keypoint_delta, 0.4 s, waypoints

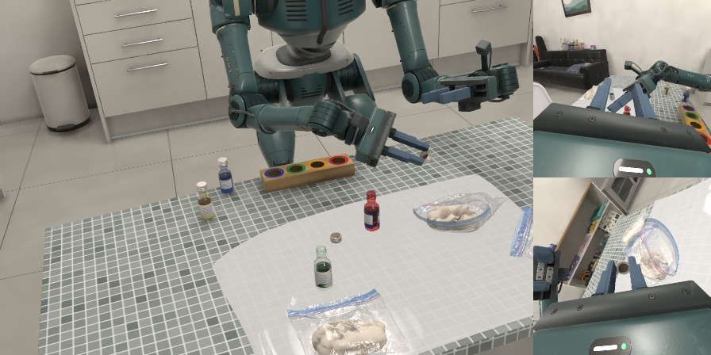R 249 588 1102, 88 33 -33, -47 55 -69, 23. L 295 497 1166, -83 -10 -54, -55 26 80, 39. Base. Camera 745, -5 48 87, 99 11 0

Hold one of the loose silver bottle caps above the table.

R481470507502424497538413540 L500500500 B500500500
